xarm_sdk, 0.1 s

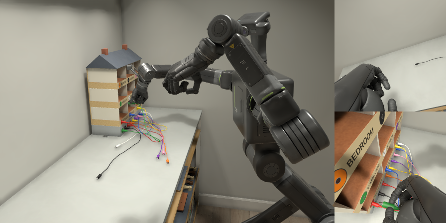R 587 -345 180, 53 20 -83, -20 -92 -35, 0, tips 18 36 106, 19 56 108, 7 46 61, -10 43 55, -22 43 50. L 336 327 400, 0 -29 -96, -100 0 0, 10, tips 17 -29 106, 18 -65 108, 6 -43 74, -10 -40 66, -21 -39 59. Base. Camera 365 1132 602, 2 -95 -30, -100 -2 -1
right.set_servo_cartesian([586.8, -345.3, 179.9, -157.3, -26.5, -22.8])
right.set_gripper_position(3)
right.move_thumb(17.7, 35.5, 105.9)
right.move_index(18.5, 56.2, 108.0)
right.move_middle(6.6, 45.5, 61.3)
right.move_ring(-10.1, 43.3, 55.1)
right.move_little(-22.1, 42.7, 50.3)
left.set_servo_cartesian([336.1, 327.3, 400.4, -180.0, -17.0, -90.1])
left.set_gripper_position(91)
left.move_thumb(17.3, -29.0, 105.9)
left.move_index(17.8, -65.2, 107.7)
left.move_middle(6.3, -43.3, 74.2)
left.move_ring(-9.9, -40.2, 65.9)
left.move_little(-21.5, -38.6, 59.1)
base.move(0.0, 0.0, 0.0)

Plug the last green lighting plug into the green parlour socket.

right.set_servo_cartesian([606.4, -349.5, 173.0, -157.2, -26.8, -23.5])
right.set_gripper_position(1)
right.move_thumb(20.6, 56.5, 91.9)
right.move_index(23.5, 35.2, 92.0)
right.move_middle(6.6, 45.2, 61.7)
right.move_ring(-10.3, 43.2, 55.2)
right.move_little(-21.7, 42.2, 50.2)
left.set_servo_cartesian([336.0, 327.1, 400.4, -180.0, -17.1, -90.1])
left.set_gripper_position(93)
left.move_thumb(16.8, -29.3, 106.1)
left.move_index(18.0, -65.4, 107.9)
left.move_middle(6.3, -43.4, 74.4)
left.move_ring(-9.9, -40.3, 65.3)
left.move_little(-21.1, -38.4, 58.4)
base.move(0.1, -0.1, 0.0)
